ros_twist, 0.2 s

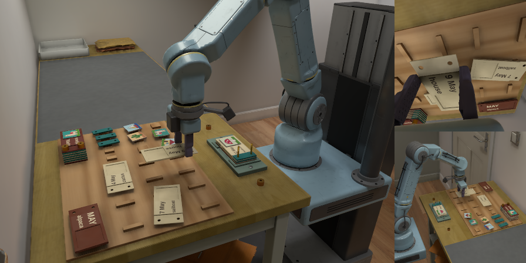R 487 137 869, 1 0 -100, -1 100 0, 57. Camera 714 749 1247, -34 -83 -45, -92 38 -1

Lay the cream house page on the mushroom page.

twist: {linear: {x: -0.155, y: -0.051, z: -0.004}, angular: {x: 0.02, y: 0.02, z: -1.83}}
gripper: {position: 0.053}
